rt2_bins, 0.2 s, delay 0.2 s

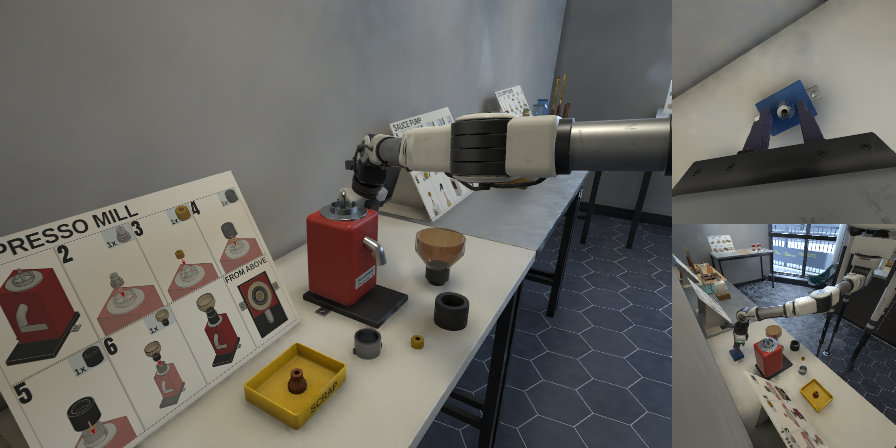R 921 -314 55, 34 -16 -93, -43 -90 0, 35. Camera 524 583 471, 41 -83 -38, -90 -44 -1

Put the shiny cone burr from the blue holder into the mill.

0 129 128 128 128 128 128 187
